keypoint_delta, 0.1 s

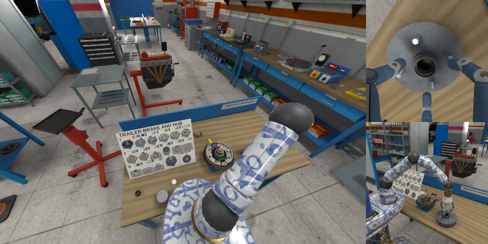R 498 689 418, -1 100 0, -48 0 88, 79, tips 0 -48 147, 41 24 146, -41 24 146. Base. Head -15 46. Camera 1616, 0 72 70, 100 0 0

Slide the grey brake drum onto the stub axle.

R506509500505499496499500503t500500500i500500500m500500500
